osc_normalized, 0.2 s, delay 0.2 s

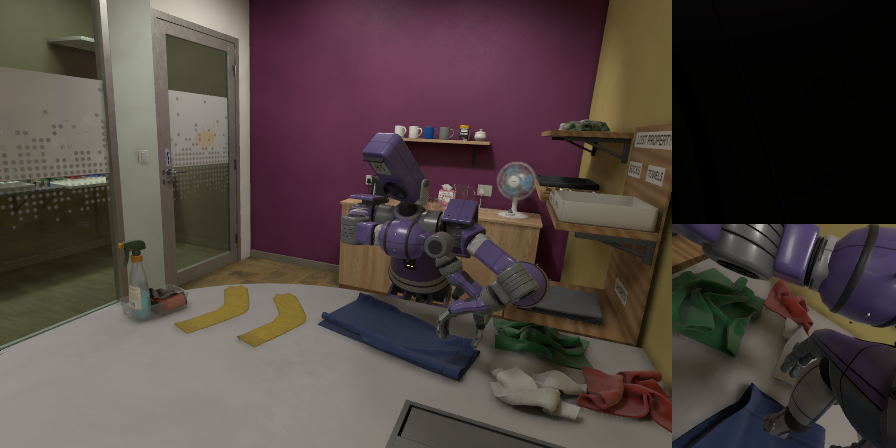R 433 298 116, -1 -2 -100, 10 99 -2, 60, tips 15 10 124, 21 84 125, 4 85 125, -13 85 122. L 542 299 103, -1 -7 -100, 11 99 -7, 60, tips 15 -9 125, 21 -85 125, 4 -85 125, -13 -86 122. Base. Camera 1563 445 617, -87 -45 -22, -47 88 4

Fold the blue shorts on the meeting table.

[0.006, 0.026, -0.096, 0.000, 0.000, 0.000, -0.25, 0.000, 0.000, 0.000, 0.000, 0.000, 0.000, 0.000, 0.000, 0.000, 0.000, 0.000, 0.000, 0.000, 0.004, -0.074, 0.000, 0.000, 0.000, -0.27, 0.000, 0.000, 0.000, 0.000, 0.000, 0.000, 0.000, 0.000, 0.000, 0.000, 0.000, 0.000, 0.000, 0.000, 0.000]
